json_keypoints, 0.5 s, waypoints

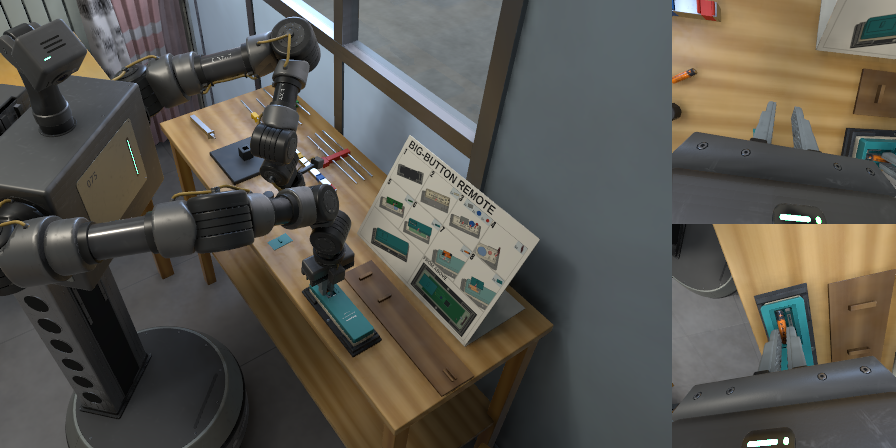R 560 44 56, -8 7 -99, 70 71 0, 9. L 474 241 80, 27 21 -94, 61 -79 0, 23. Base. Camera 766 -790 1133, -15 69 -71, 98 21 0
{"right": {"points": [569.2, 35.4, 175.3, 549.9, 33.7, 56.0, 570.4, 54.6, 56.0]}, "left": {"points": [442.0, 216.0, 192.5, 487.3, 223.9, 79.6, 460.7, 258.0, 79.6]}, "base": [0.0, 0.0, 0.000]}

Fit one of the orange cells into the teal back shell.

{"right": {"points": [569.0, 35.6, 174.9, 545.3, 29.3, 55.6, 574.8, 59.5, 55.6]}, "left": {"points": [441.3, 216.7, 193.2, 486.6, 224.6, 80.3, 460.1, 258.7, 80.3]}}
